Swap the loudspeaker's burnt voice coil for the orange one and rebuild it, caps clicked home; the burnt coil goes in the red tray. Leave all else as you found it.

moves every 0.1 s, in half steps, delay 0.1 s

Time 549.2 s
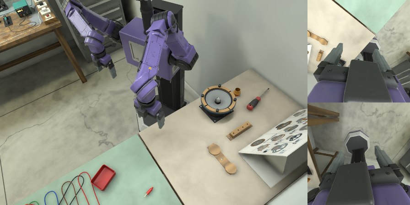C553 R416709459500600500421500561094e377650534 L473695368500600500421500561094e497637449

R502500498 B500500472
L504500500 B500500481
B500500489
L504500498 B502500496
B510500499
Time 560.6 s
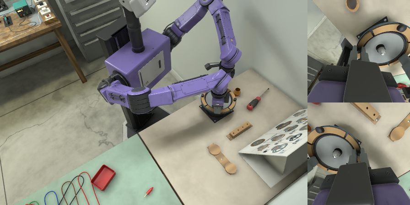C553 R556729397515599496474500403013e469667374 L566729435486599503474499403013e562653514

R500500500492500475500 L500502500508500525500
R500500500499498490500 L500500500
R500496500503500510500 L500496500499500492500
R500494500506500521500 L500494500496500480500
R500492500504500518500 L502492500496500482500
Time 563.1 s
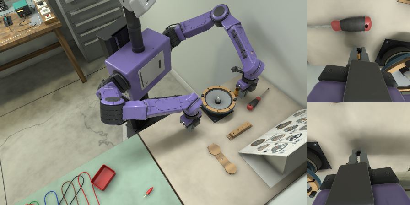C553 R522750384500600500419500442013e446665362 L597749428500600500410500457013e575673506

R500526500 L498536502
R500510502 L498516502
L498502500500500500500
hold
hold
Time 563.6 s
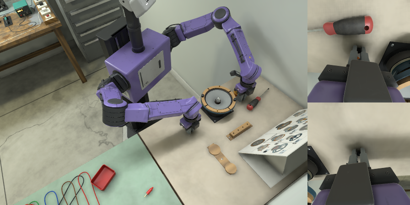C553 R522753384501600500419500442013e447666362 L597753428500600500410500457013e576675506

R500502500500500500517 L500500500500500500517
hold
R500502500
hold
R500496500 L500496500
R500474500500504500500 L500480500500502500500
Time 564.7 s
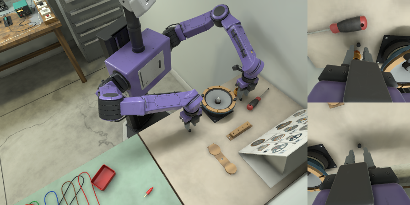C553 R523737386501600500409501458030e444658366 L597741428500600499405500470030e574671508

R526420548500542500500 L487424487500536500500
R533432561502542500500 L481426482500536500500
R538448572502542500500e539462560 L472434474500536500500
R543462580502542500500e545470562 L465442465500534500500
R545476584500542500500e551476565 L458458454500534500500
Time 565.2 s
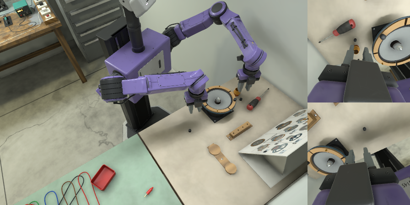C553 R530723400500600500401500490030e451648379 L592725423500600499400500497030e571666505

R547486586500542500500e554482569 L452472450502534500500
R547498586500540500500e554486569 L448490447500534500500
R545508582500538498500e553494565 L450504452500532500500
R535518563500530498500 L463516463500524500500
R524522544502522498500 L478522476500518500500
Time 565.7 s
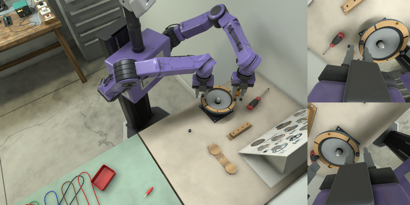C553 R540723418500600499402500520030e463646394 L582722412500600500402500522030e569666495

R512516521502512500500 L491518489
hold
hold
R500500500
hold
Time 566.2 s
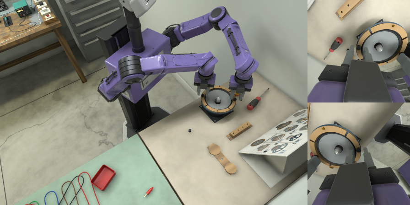C553 R542725421500600500403500525030e465646396 L580725411500600500403500526030e569667494

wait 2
R500512500 L500512500
R500522500 L500522500
R500528500 L500528500
R500524500 L502524500e510516503
R500516500 L500516502e508512503
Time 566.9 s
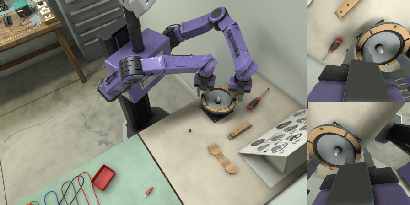C553 R542728421500600500403500525030e466647396 L581728411500600500403500526030e570668494

hold
hold
R498498500498500498470 L498498500500500500470
hold
R500500500
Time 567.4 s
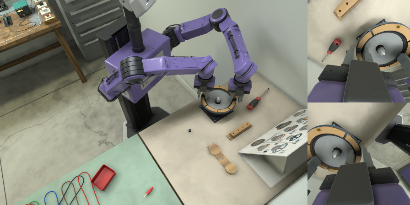C553 R542730421501600500403501525013e466647397 L581730411500600500403500526016e571669494

hold
R500500500504500500500 L500500500496500500500
R500500500516500497500 L500500498484498505500
R500500502529500492500 L498500498471498508500
R500500502537502489500 L498500498463500511500
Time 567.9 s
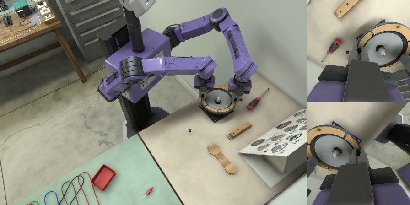C553 R542730421502600505403501525013e465648392 L581730411499600495403500526013e572670499

R500502502537500491500e476530428 L500500498463500509500
R500502502525500494500 L500502498475500508500
R500500502 L500500498490500503500
R500498500494500503500 L500498498508500499500
R500494500481500506500 L500494500518500496500
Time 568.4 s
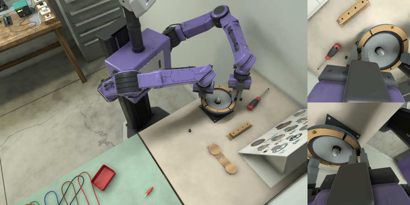C553 R542729421507597524403501526013e462651384 L581729411494597476403500525013e575673507

R500494500482500504500 L500492500516500495500
hold
L498496500502500498500
hold
hold
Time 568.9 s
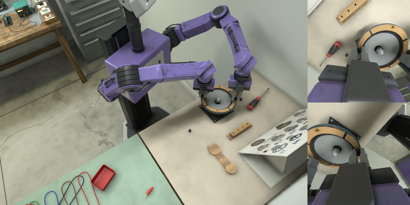C553 R542728421505599515403501526013e463649388 L580728411496599484403500525013e574671503

hold
hold
R496482500498496500500 L499480508502502500500
R490466497498492502500 L500464522504504498500
R469464489494486501500 L501460554506508499500e500490542
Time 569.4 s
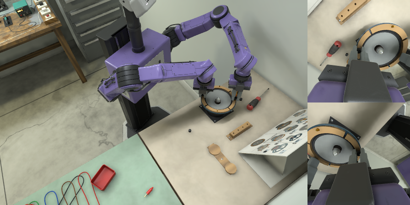C553 R541726421504599514403501524013e462648389 L581725412496599485404500526013e573670504

R443476483492482501500 L498474588508510497500e504498571
R430508478490478501500 L499496608508510497500e506508591
R432536476490476501500 L498516614510510497500e504516595
R444564479488476503500e482506474 L501540608512512497500
R459580484488474503500 L502562597512512497500
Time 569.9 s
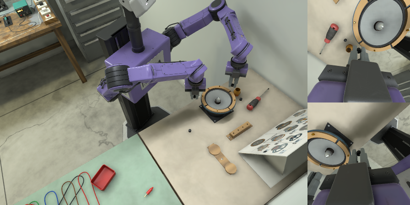C553 R528728417502600507400502507013e453646384 L580725434498600491406501534013e574672522

R475590490488474503500 L501584578512512497500
R485592493490476501500 L501598560510510497500
R490586495492482499500e532522497 L499602540508510499500
R494576495496490500500e531524495 L498598522506508499500
R498558498498496500500e526520496 L499580510
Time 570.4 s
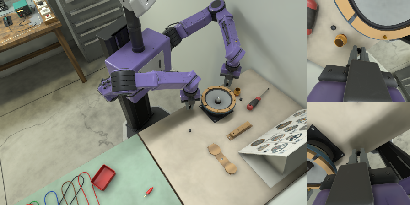C553 R524748415500600500400500491013e459650383 L580746447499600499409500541013e576680531

R500540500 L500558504
R498522500 L500532502
hold
hold
hold
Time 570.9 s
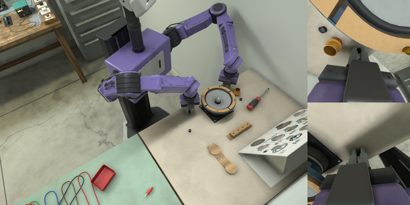C553 R524754415500600500400500491013e462652383 L580753447500600499409500542013e577683530

hold
R502500500500500500517 L500500500502500500517
hold
hold
hold
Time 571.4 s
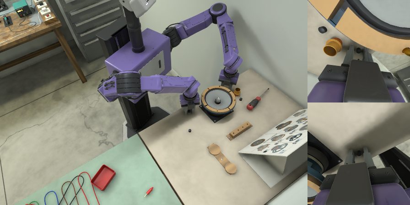C553 R524754415500600500400500491030e462652383 L580753447500600500409500542030e577682530

R500496500 L500494500
R500478500 L500472500498498500500
R500456500500504500500 L500442498e494486505
R500430502500512500500 L499408488500494500500e490468497
R504412504500518500500 L498388476500490500497e490458481
R512400505500524500500 L498386452500488500500
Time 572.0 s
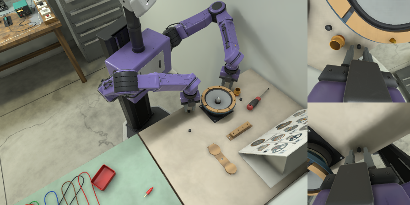C553 R525745415500600500400500495030e457648384 L581742446500600499408500540030e575678529

R524398506500526500497e480472526 L498398430500488500500
R541408514500526500500e501482534 L498422403500488500500
R559424519500526500500e525490540 L498446387500488500500
R570454524500524500500e546502544 L496474379500488500500
R574482524500522500500 L496496383500488500500
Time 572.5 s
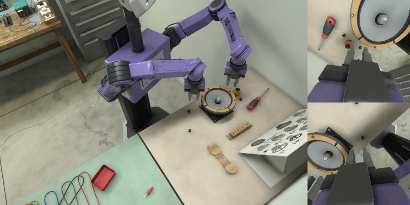C553 R533724418501600500401501515027e458644392 L580723427500600500405500531027e572667508

R557508519500516500500 L498516407
R535522511500510500500 L499526438498494500500
R516520505500506498500 L499522468
hold
hold
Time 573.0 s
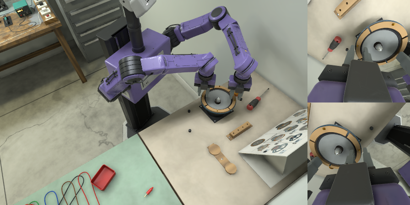C553 R542726421500600500403500525027e466646397 L580726411499600500403499525027e570668495

hold
hold
hold
hold
R500512500502500502500 L500512500
R500522500502502502500 L500524498502500498500
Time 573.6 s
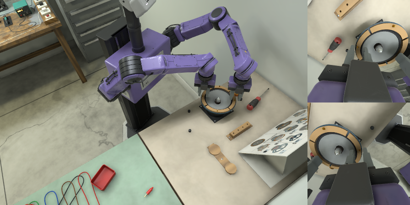C553 R542727421501600500403501525027e466646397 L580726411500600499403500525027e570668495

R502528500 L500530498
R502524500 L500524498
L500514500
hold
hold
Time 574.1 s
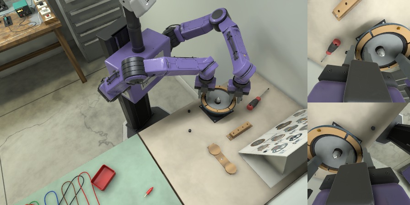C553 R543731421500600500403500526027e467648397 L580731411500600500403500525027e571669494

R500500500500500500485 L500500500500500500485
hold
hold
hold
R500496500 L500496500500500500496
R498478498500498500496 L502476502500496500500e500496504
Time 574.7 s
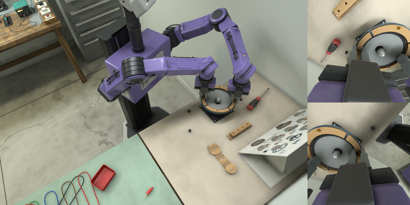C553 R543731421500600500403500526015e467648397 L580731411500600500403500525015e571669494

R501456492500494500500 L505454508500490500500
R508450458500486500500e488502475 L525448538498476500500
R517458419500478500500e492516457 L550458571500464498500
R524476390500474500500e497530444 L568476594500456500500
R527492376498472500500e503536446 L575494603502454502500
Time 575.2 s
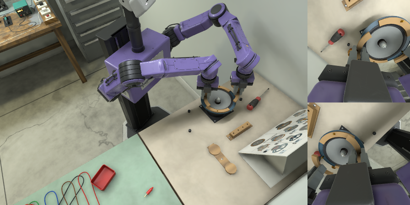C553 R545722409500600501401500514015e465649390 L587722421501600500400501506015e571666504

R527500374498472500500e506540448 L577506607500454502500
R525504374498472500500e510544453 L575516609500454500500
R525514378498472500500e514548455 L573528607500454500500
R524534388498472500500 L570544600502454500500
R517570419498472498500 L565566590502452500500
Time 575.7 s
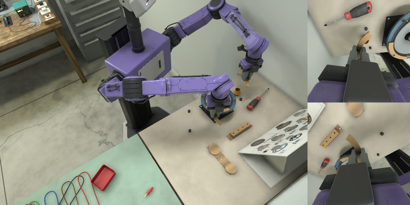C553 R551724382500600500400500492015e468660380 L604727445500600499404500470015e573670523

R510602457500472498500 L554586577502454500500
R503618486500474498500e515552471 L539602558500458500500e511544537
R502616500500478500500e516552477 L525606538500464500500e512544521
R500596502498486500500e514542483 L512594519500478500500
R500570502 L505570506500490500500
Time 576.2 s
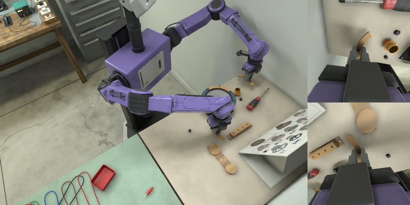C553 R552748376500600500403500474015e471671374 L612748457500600500418500443015e575678531

R500538500 L500540502
hold
hold
hold
hold
R500500500500500500513 L500502500500500500513
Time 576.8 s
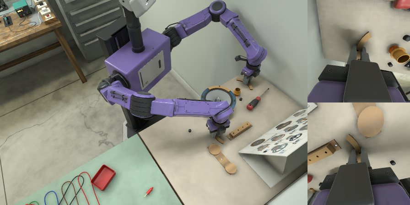C553 R552753376500600500404500473015e472673373 L612753457500600500418500442015e576680531

hold
hold
L500498498
R498488500500496500500 L500486498500498500500
R500468502500486500500 L500464500500494500500
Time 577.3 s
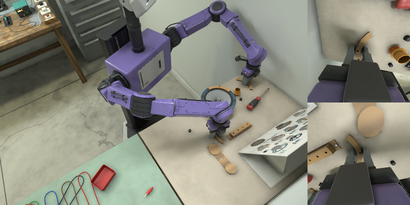C553 R552753376500600500404500473028e472673373 L612753457500600500418499442028e576680531

R500450502500476500500 L494436497500486500500
R500440504500464500500 L485410493500478500500
R499440506500458500500 L469400485500470500500e482458500
R501440508500454500500 L452402478500468500500e480456496
R501442510500454500500 L434416468500466500500e479454492
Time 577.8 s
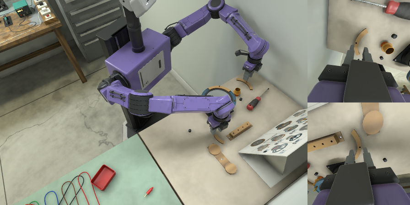C553 R553741377500600500413500451028e470669374 L609737456500600499428499431028e572672531

R503442516500454500500 L421430461502466500500e475448484
R504444522500454500500 L407448456502466500500e476448478
R505450531500454500500 L402464453500466502500e474450474
R507458539500454500500 L398478451500466502500e475454470
R508466547500456500500 L396488451500466502500e473456466
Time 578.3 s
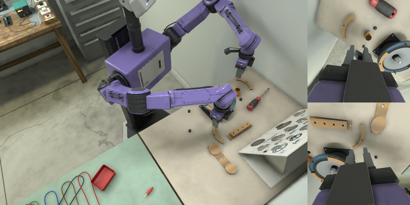C553 R553729382501600500436500423028e470667375 L590723446500600500449500414028e566660526

R509476553500454500500 L398498451500468502500e473458460
R509486557500454500500 L404506452500468500500e475462460
R509498555500458502500 L421514461500474500500
R510506551500464500500 L444520471500480502500
R509508539500474500500 L467520483498488502500
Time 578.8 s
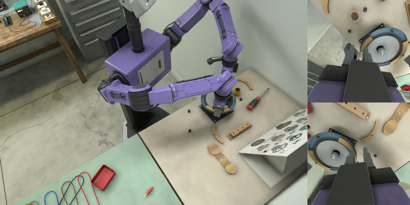C553 R555725394500600500466500406028e473667378 L569724436501600501471501404028e561652517

R504506520500486500500
hold
hold
L500500500
R500500500
hold
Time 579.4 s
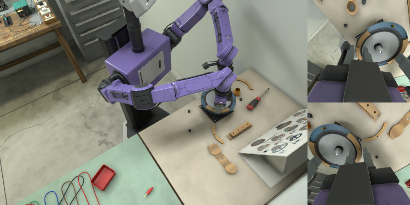C553 R556726397500600500474500403028e474667379 L566726435500600499474499403028e561652516

hold
R500512500500498500500e503512494 L498512500
R502522500e505516492 L498522500
R502528500 L498528500502498500500
R502522500 L500524500
R500514502
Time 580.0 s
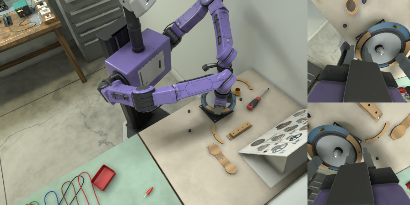C553 R557730397500600500475500403028e475670378 L566730435500600500475500403028e562653515

L498506500
R498500500
R498500500500500500484 L500500500500500500484
hold
R500500500
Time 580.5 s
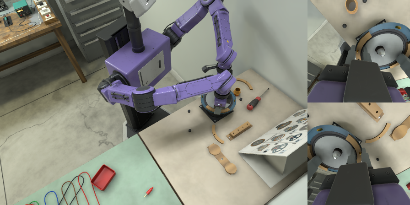C553 R556731397500600500475500403015e475670378 L566731435500600500475500403015e562653515

hold
R500496500 L500496500
R500480500500502500496 L500478500500502500496
R496462500500506500500 L506458505
R470454495500514500500 L530450521500504500500e499500530
R443458491500520500500 L563458540500506498500e508514547
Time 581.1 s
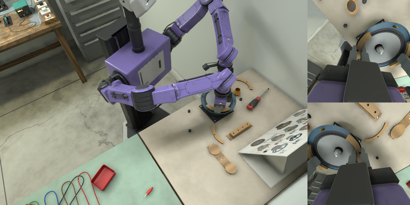C553 R555726397501600500471500404015e473667378 L568725436500600500474500403015e561652517

R415478485500526500500 L586478556500508500500e517528556
R401502481502530502500e414474454 L597502561500508500500e521536554
R403534482502532502500e420488453 L597528561500508500500e524544548
R415560485502532502500e435500458 L592552556500508498500e527548540
R443586489500530502500e462512471 L576576547500508498500e527552530
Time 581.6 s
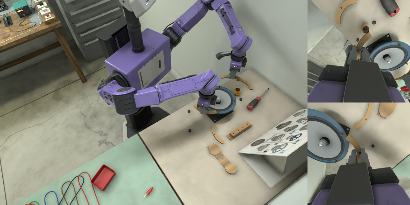C553 R535728394501600500451500413015e456662369 L588727448499600499468499405015e566661529

R466600495500530502500e490522479 L561596537500508498500e528552521
R486604499500524500500e509528485 L540608526500508498500e527550508
R496596498500518500500e517530487 L525606516e524542500
R498576498500510500500 L509586507500504500500e518532496
R498554500 L502562502e513522493
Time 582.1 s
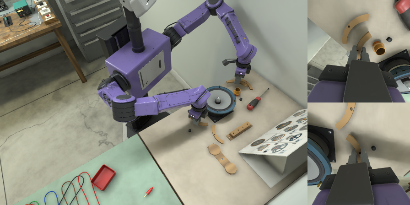C553 R531749393500600500437500423015e457667365 L597749454500600500463500407015e572671531

R498530500500502498500 L500534500e506512497
Le504508498
R500502500
hold
hold
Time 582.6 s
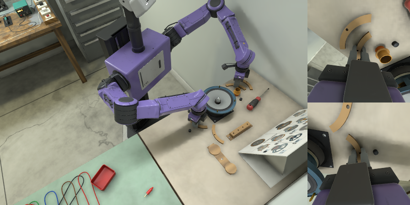C553 R531753393501600500436500423015e457669365 L597753454500600500463499407015e573673530

R500502500500500500520 L500500500500500500520
hold
hold
hold
R500484500 L498492500
R500462500500498500500 L498480500500502500500
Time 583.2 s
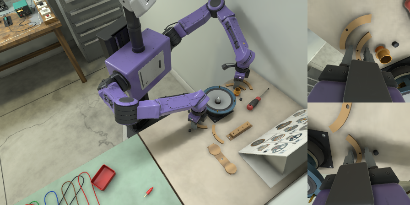C553 R531753393500600500436500423035e457669365 L597753454500600500463499407035e573673531

R500432500500496500500 L498462500500506500500
R500406500500492500500e477466510 L500448498500512500500
R504392504500490500500e481464514 L499438492500516500500
R513390511500490500500e494466522 L497430484500520500500
R534410527500490500500e521472534 L492434471500522500500
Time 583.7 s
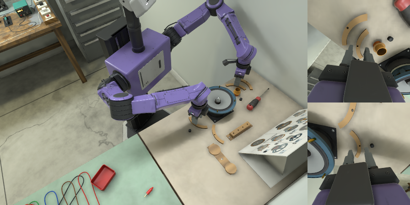C553 R532735393501600500440501420035e453661368 L597743453500600499456499410035e571669531

R560440547500490500500e556484547 L490442457500524500500
R583470565500490502500e581498557 L489462445500524500500
R594490572500490500500e593512562 L487484437500524500500
R594500572500490500500e593520566 L489510443500522500500
R588504570500490498500e585526568 L489528459500518500500
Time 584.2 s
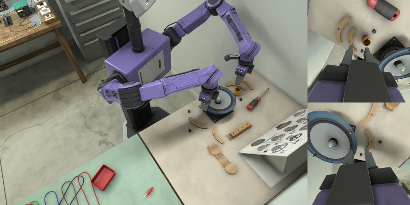C553 R547725405500600500446500416035e470661380 L594734442500600500440500420035e571665521

R575506561500492498500e571526562 L494534477500514500500
R556510545500494498500e552526547 L497532492
R536512527 L498522496498504500500
hold
hold
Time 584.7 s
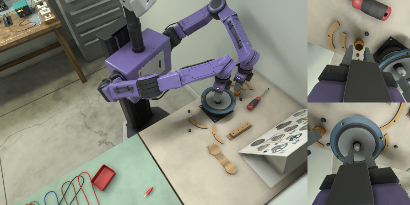C553 R561726416500600500450500413035e481666390 L594740438499600500434499425035e572667518

R500500500
L500500502
hold
hold
hold
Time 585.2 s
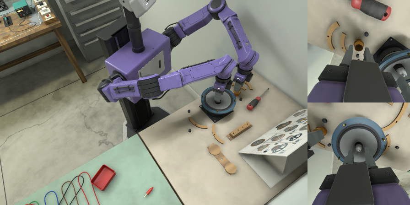C553 R561727416501600500450500413035e481666390 L594740438499600499434499425035e572668518

hold
hold
R502514500
R502526500500500502500
R502536500
R500536498
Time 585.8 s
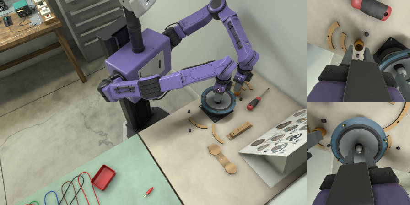C553 R561730416500600500450500413035e482667390 L593740438500600499434499425035e572668518

R500532500
R498524500
R500516500
hold
R500502500
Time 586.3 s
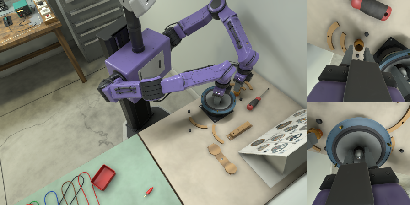C553 R561735416500600500450500413035e483669390 L593740438500600499434499425035e572668518

R500500500500502500490
hold
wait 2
R498498500500500500497
R498492500
R500484500
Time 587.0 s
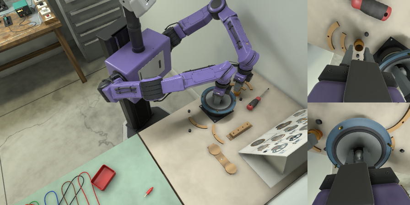C553 R561735416500600500450500414027e482669390 L593740438499600499434499425035e572668518

R500472500e498496500
R500462502
R498444500
R500432500
R500426500
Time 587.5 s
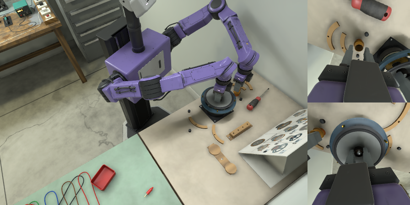C553 R561727416500600500450500414027e481666391 L594740438499600499434499425035e572667518

R498434502
R498456500
R500478500
hold
hold
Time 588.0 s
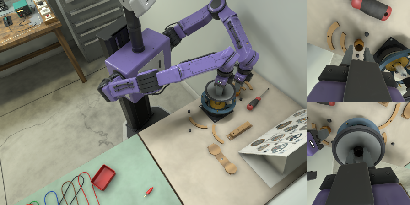C553 R561716416500600500450500414027e481662394 L593740438500600499434499425035e572667518

hold
hold
hold
R481496492e484494479
R459492484e465484463
R434492474e443474445
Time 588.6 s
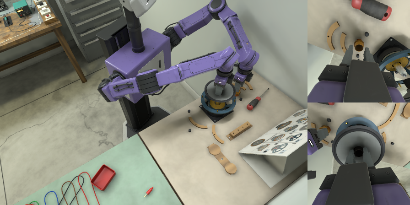C553 R558716415500600500450500414027e478661391 L594740438499600499434499425035e572667518

R415496467e427470439
R401500461e413472434
R393506459500500500500e405478434
R391516458e403486435
R391528458e405496440
